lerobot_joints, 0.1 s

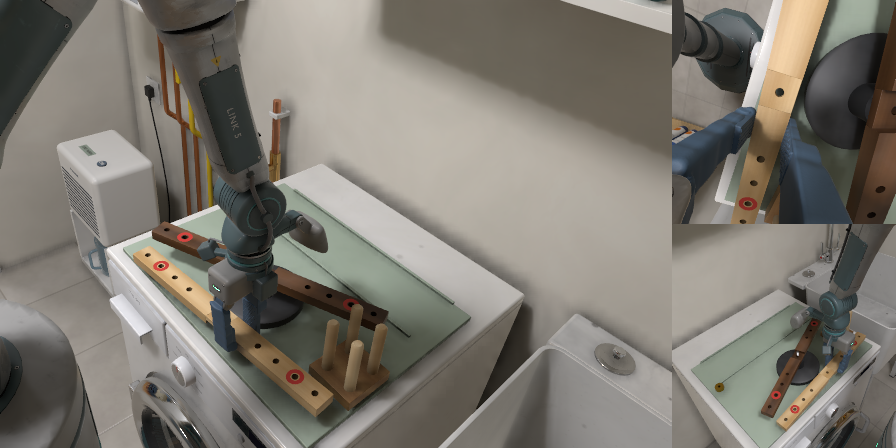R joints 18 33 132 -1 15 77, 402 -124 49, 0 0 -100, 100 -7 0, 35. Torso joints 255. Camera -27 -540 716, 67 43 -60, 60 -79 10
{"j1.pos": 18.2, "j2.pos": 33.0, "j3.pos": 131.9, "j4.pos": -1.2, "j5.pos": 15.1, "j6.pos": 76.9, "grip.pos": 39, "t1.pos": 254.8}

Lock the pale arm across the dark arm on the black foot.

{"j1.pos": 18.2, "j2.pos": 29.2, "j3.pos": 132.2, "j4.pos": -0.9, "j5.pos": 18.6, "j6.pos": 76.0, "grip.pos": 0, "t1.pos": 254.9}
